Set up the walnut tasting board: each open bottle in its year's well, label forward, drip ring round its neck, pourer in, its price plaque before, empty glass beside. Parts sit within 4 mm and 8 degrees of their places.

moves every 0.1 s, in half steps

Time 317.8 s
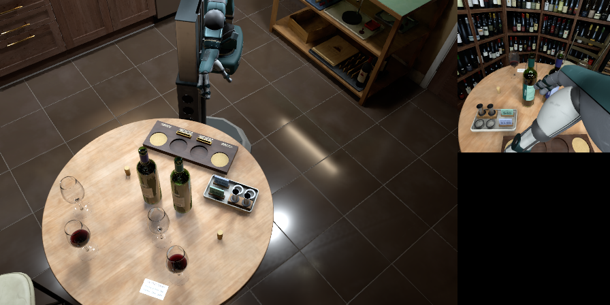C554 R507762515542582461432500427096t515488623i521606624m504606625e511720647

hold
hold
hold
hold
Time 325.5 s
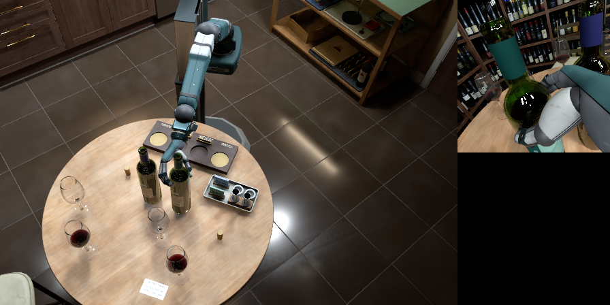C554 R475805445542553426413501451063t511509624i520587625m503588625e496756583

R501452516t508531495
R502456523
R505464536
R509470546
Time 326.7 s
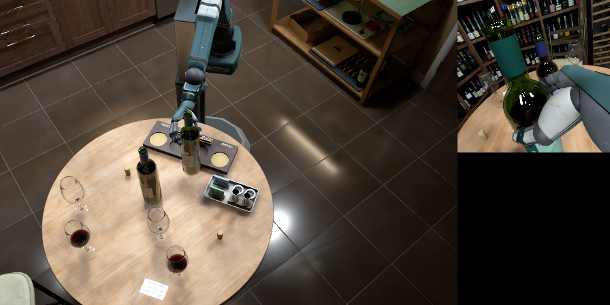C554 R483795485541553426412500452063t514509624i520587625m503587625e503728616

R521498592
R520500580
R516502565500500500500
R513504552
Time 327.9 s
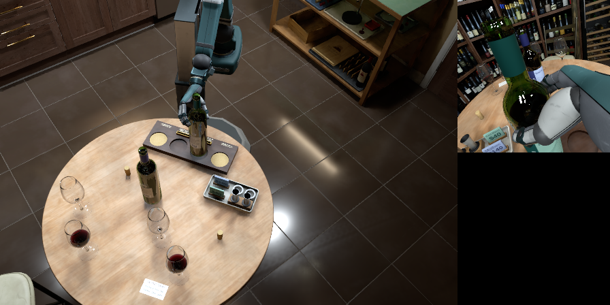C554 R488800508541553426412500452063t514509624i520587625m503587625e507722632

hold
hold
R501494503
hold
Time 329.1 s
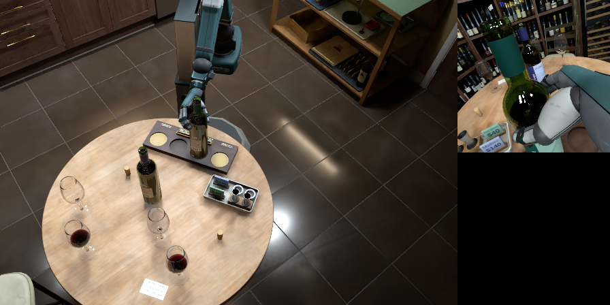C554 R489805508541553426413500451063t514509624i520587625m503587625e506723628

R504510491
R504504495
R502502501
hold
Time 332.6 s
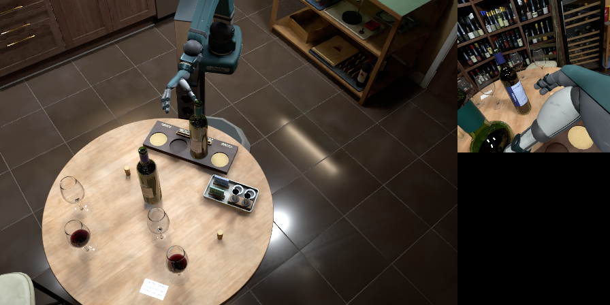C554 R471790517531554422407501464096t516488623i521606624m504606625e507720642

R418486435500510500500
R420500421500508500500
R423508413499506502500
R429514411497506501500
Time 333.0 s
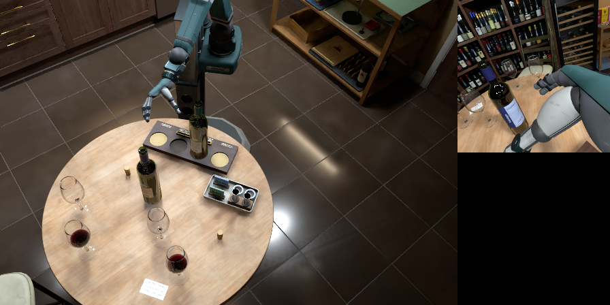C554 R454789501526554420405501469096t516488623i521606624m504606625e500724626

R431518411
R435520412497504501500
R441520417
R455518437497502501500
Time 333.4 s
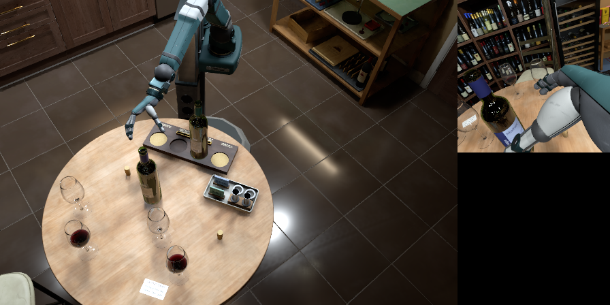C554 R441793482524554419404501472096t516488623i521606624m504606625e491734609

R469512457
R483506479
hold
hold
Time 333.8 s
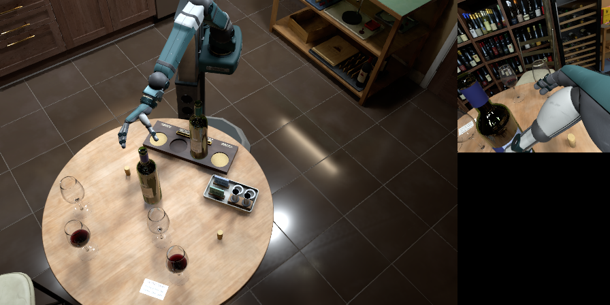C554 R437795476524553419404501472096t516488623i521606624m504606625e488739603

hold
R508510484500498500500t500503501i500496501m500496500
R514522465500496500500t500505501i500493502m500498500
R522534444500494500500t500503501i500497501m500496500
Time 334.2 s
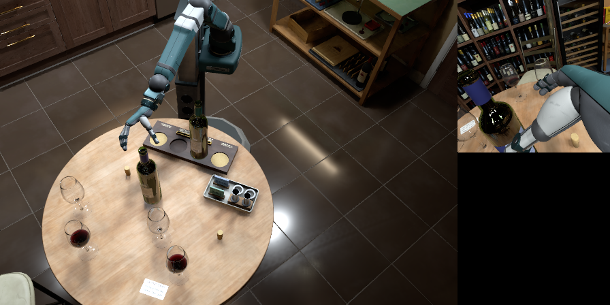C554 R439797473525553419404500471096t516490624i521603625m504604625e487741600

R524542434499492502500t500506502i500496502m500496501
R522546433497494501500t499499500i500501500m500498500
R521542437498494499500
R517532450
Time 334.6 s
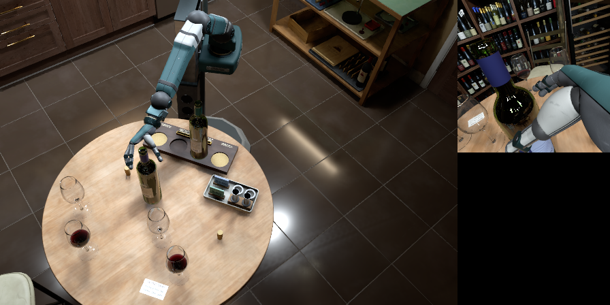C554 R444806459529553420406500466094t515492624i521601626m504601625e486752590

R512524466500496500500
R506512483
hold
hold
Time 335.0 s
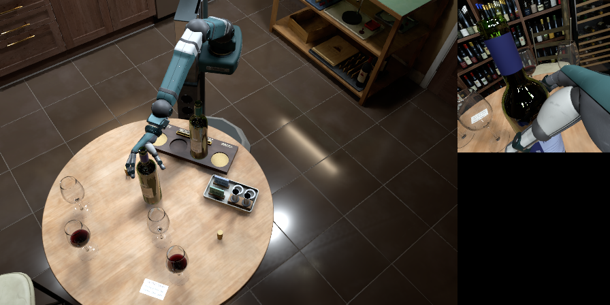C554 R445809454530553421406500465096t515491624i521602625m504602625e486756586

hold
hold
R500500500t500505500i500495500m500495500
hold
Rt500505500i500496500m500495500
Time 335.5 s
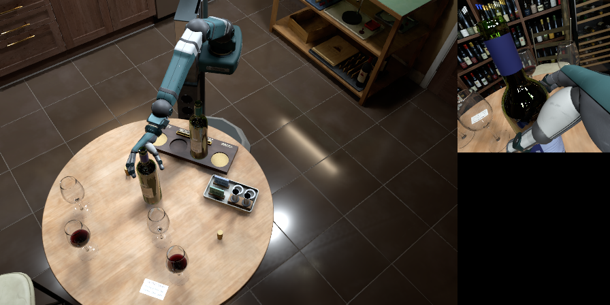C554 R445809454530553421406500465086t515496624i521597626m504598625e486756586

Rt500505500i500496500m500495500
Rt500505500i500496500m500495500
Rt500505500i500496500m500495500
Rt500505500i500496500m500495500
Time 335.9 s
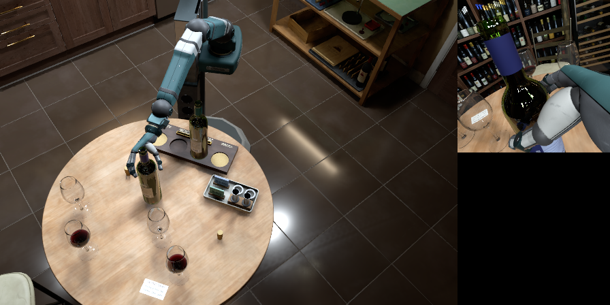C554 R445809454530553421406500465076t515501624i521593626m504592625e486756586

Rt500505500i500496500m500495500
Rt500505500i500496500m500495500
Rt500505500i500496500m500499500
Rt500505500i500496500m500501500
Rt500501500i500501500m500499500
Rt501511500i500494500m500495500
Rt501522498i500486499m500490499
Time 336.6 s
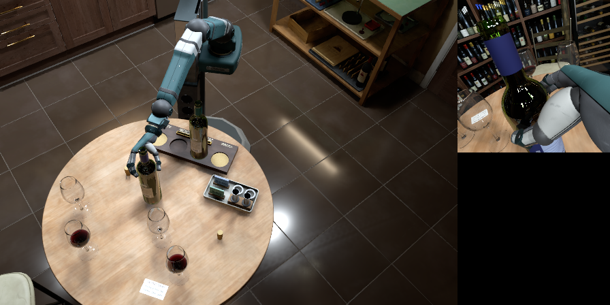C554 R445809454530553421406500465068t515507624i521589626m504590625e486756586

Rt502531496i500479499m500488499
hold
Rt502531495i500479498m500487498
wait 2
R500494500
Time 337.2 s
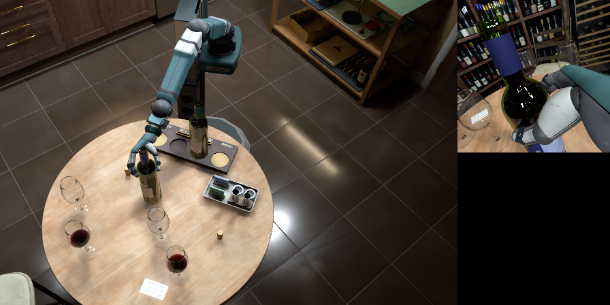C554 R445809454530553421406500465063t515509625i521587626m504588625e486756586

R500486500
R499476502
R499464502
R498454504t506532494i500480498m501487498
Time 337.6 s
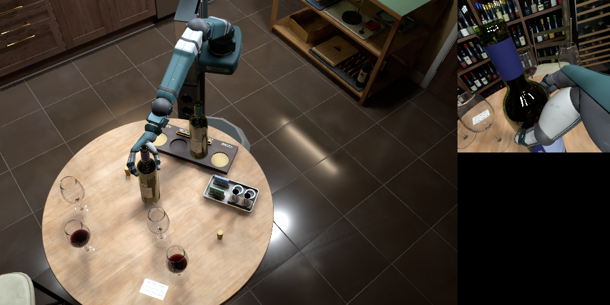C554 R445806454530553421406501465063t510509624i520586625m503588625e486756586

R498454508
R501454516
R506454525
R510460536t509532494
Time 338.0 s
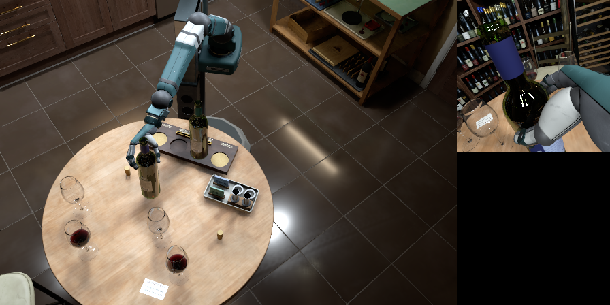C554 R446798457530553421406500465063t511509624i520586625m503588625e487751590

R515472544
R519480558
R524486571500500500500
R529488584
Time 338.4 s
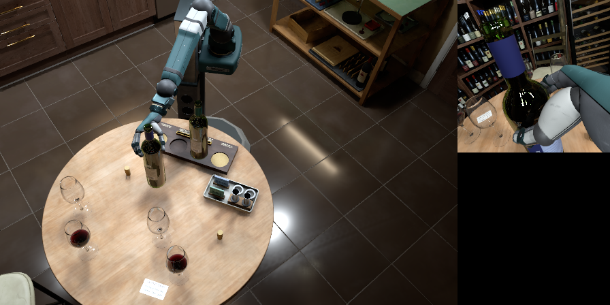C554 R450796469529553420406500465063t513509624i520586625m503588625e490741599

R533490590
R537494597
R538496602500500500500
R538496602
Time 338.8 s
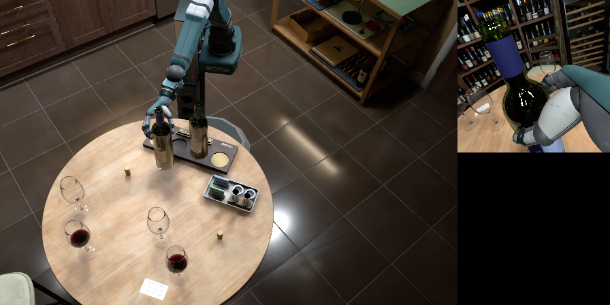C554 R457795490529552420406500466063t513509624i520586625m503588625e496730614

R537496597
R534496587
R532498577
R528498564t508532494i500480498
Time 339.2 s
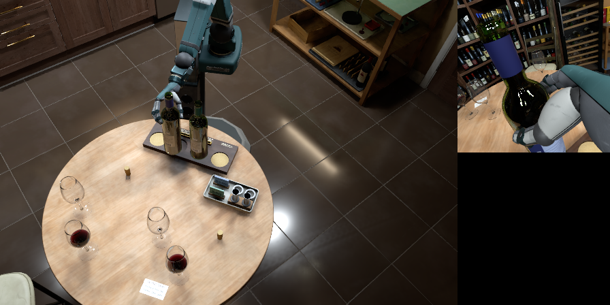C554 R464796508529553420406500466063t513509624i520586625m503588625e502723629

R521500550
R516504536
R512508526
R508510517
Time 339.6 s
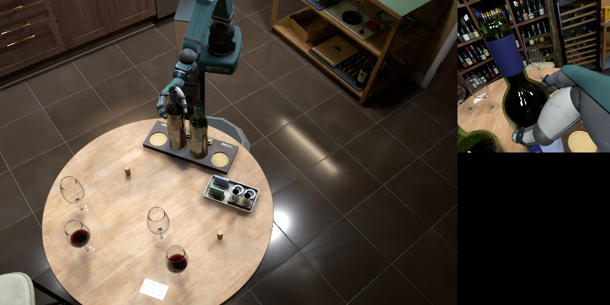C554 R466798514529553420406500466063t515508624i520586625m503587625e504722635

R505508509
R502504505
hold
hold
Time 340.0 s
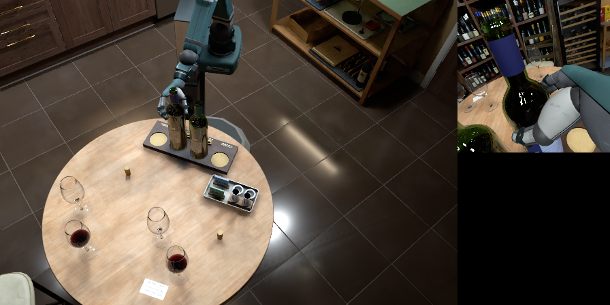C554 R467800515529553420406500466063t515508624i520586625m503587625e504722634

hold
hold
hold
R500492504
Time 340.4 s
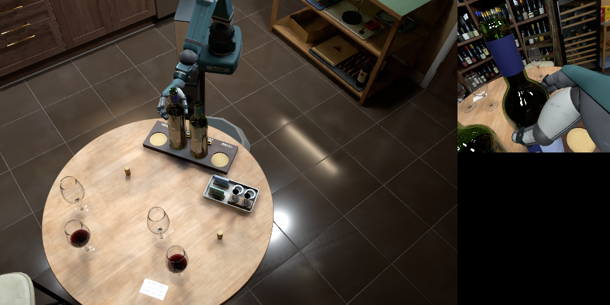C554 R467800515529553420406500466063t515508624i520586625m503587625e504722634

hold
hold
hold
R499498506500500500500
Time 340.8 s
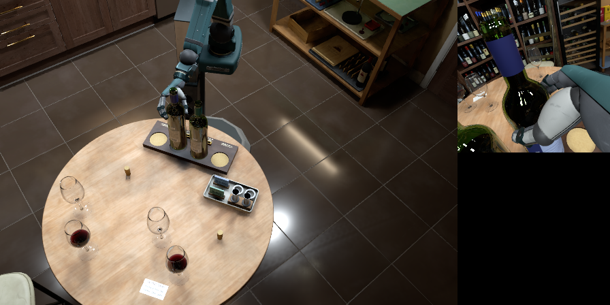C554 R467800515529553420406500466063t515508624i520586625m503587625e504722634

R496502509500502500500
R496506509
R497506505
R500508504
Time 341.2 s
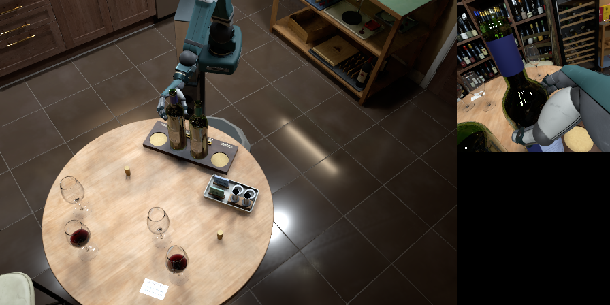C554 R466802516528553420406500467063t515508624i520586625m503587625e504722634

R500508504
R501510503
R502510501t505532494
R502508496
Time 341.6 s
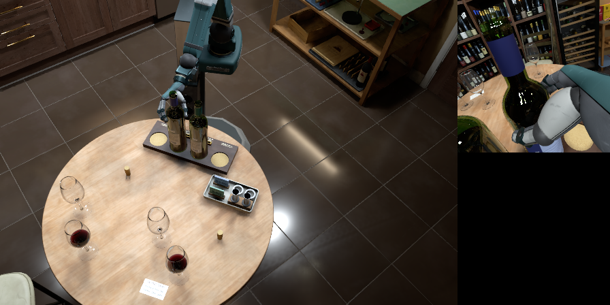C554 R466806516528553420406500466063t515508624i520586625m503587625e503723631

R503506493500498500500
R503504495
hold
hold
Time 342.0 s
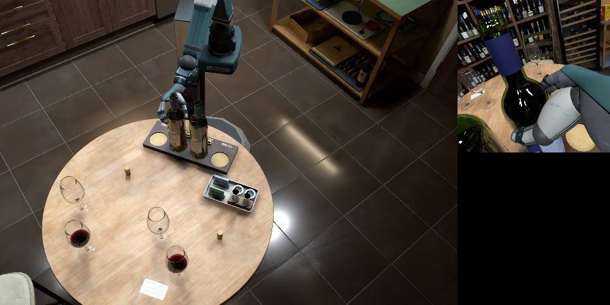C554 R466806515529553420406500466063t516508624i520586625m504587625e502723630

R499494502500500500500
hold
hold
hold
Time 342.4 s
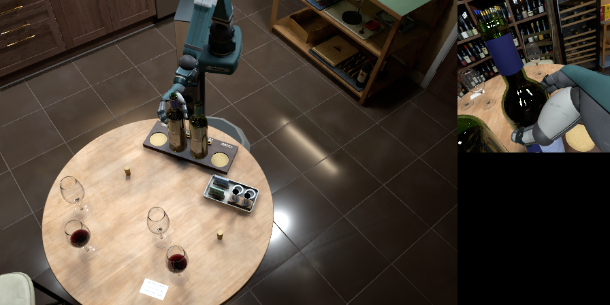C554 R466806515529553420406500466063t516508624i520586625m503587625e502723630

R499494502
hold
hold
hold
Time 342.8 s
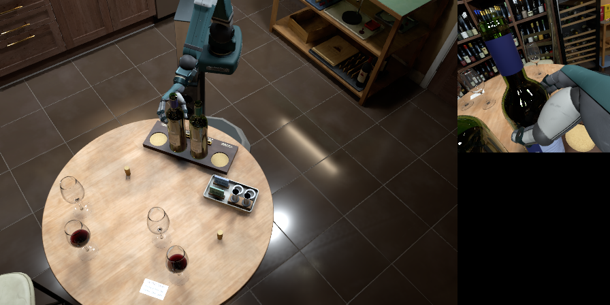C554 R466806515529553420406500466063t515508624i520586625m503587625e502723630

hold
R502500501t502517499i500490500m501494500
Rt501500500i500499500m500499500
Rt500498500i500502500m500502500
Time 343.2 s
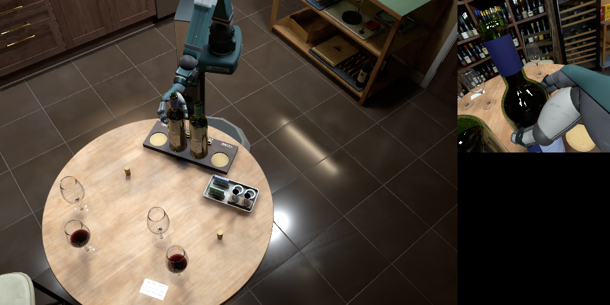C554 R466806515529553420406500466066t515506624i520587625m503588625e502723630

Rt500496500i500504500m500504500
Rt500489500i500511500m500511500
Rt501485499i501514500m500513500
Rt500491500i501507500m501507500
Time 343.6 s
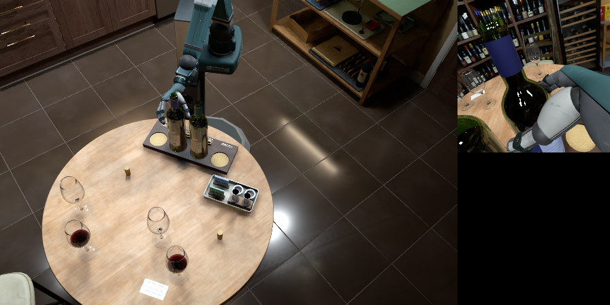C554 R466806515529553420406499466086t515497624i520598626m503597626e502723630

Rt500498500
hold
Rt500502500m500499500
hold
Rt500501500
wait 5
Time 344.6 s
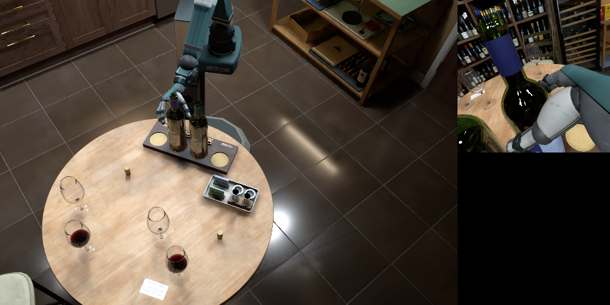C554 R466806515529553420406500466088t515495624i521598626m504599625e502723630

R493494514500502500500t500493499i500507499m500508500
R487486532500506500500
R483470551500508500500t500494499i500506499
R481458564500510500500
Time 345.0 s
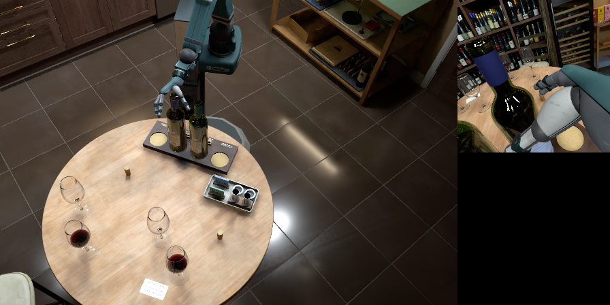C554 R463802523525553419405500470096t515488623i521605624m504606626e504722636

R494454561504506500500
R511454552510500502500
R542448542515490505500
R570444535522480506500
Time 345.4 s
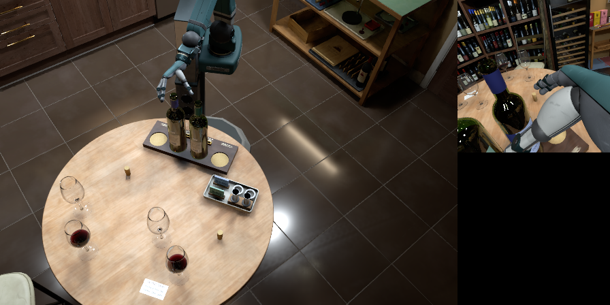C554 R469791534526560424406500467096t515488623i521606624m504607625e512720653

R587450521523474508500
R594460506523470508500
R599476491520466509500
R604486480515464509500
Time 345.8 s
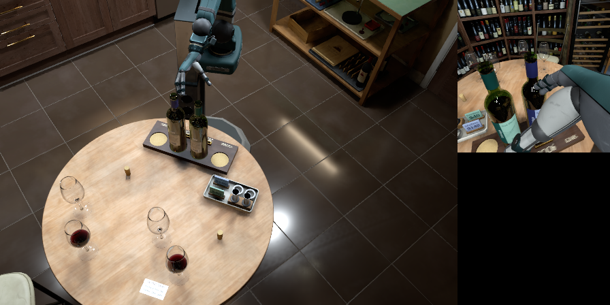C554 R488785536537572441415500447096t515488623i521606624m504607625e515721664

R607496470513464510500
R606506461511464510500
R605518450510464511500
R599532440508466511500
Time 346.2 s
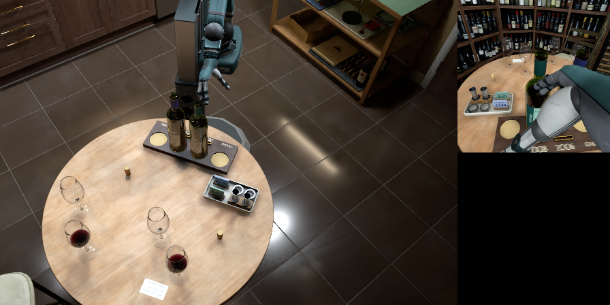C554 R506786529543579456429499430096t515488623i521606624m504607625e512720658

R586548430508470511500
R570558422508474511500
R554566417508478511500
R541572418507482510500
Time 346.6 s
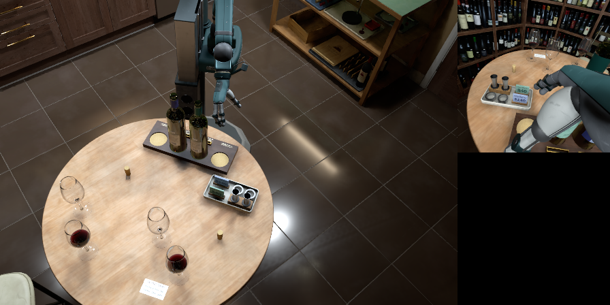C554 R521800512543586471445499416096t515488623i521606624m504607625e511721637

R529574419505486509500
R520572425506490507500
R512558442505492504500
R508540460503496504500
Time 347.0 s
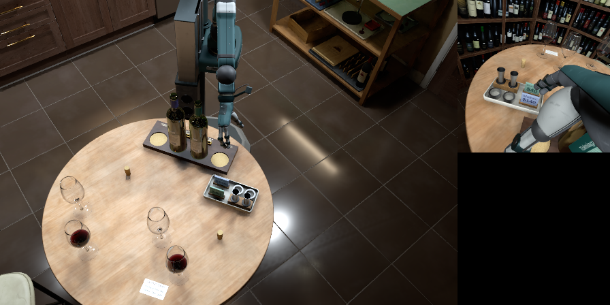C554 R525813499540589478451500413096t515488623i521606624m504607625e512727617

R503520479
hold
hold
hold
Rm500499500
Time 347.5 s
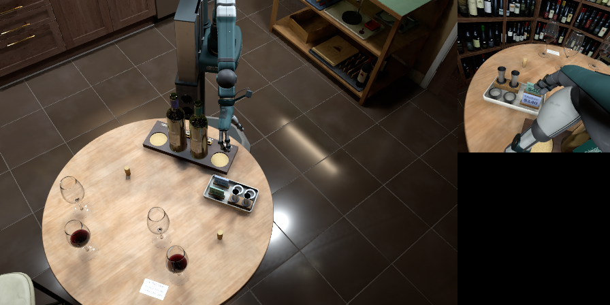C554 R525814497540589478451500413096t515488623i521606624m504607625e512729614

Ri499500500m500482499
Ri497500500m500455487
Ri495500500m502442463
Rm502458454
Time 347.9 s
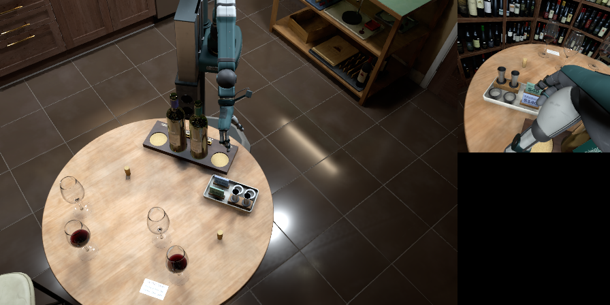C554 R525814497540589478451500413082t515488623i518606624m504563613e512729614

Ri497500500m502480466
hold
Rm500498493
hold
